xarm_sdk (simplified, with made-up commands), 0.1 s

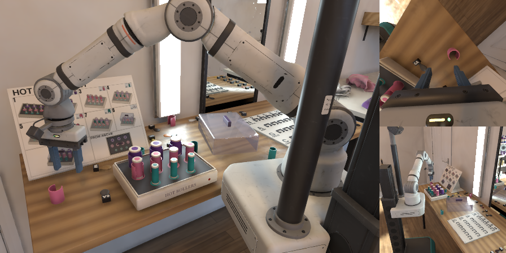R 256 629 108, 0 0 -100, 38 92 0, 55. Base. Camera -446 467 533, 88 -23 -41, -24 -97 3
arm.set_servo_cartesian([256.3, 628.8, 107.5, 179.7, 0.0, 157.5])
arm.set_gripper_position(423)
base.move(0.0, 0.0, 0.0)

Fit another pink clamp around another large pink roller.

arm.set_servo_cartesian([253.5, 660.9, 87.9, 179.5, -0.1, 154.7])
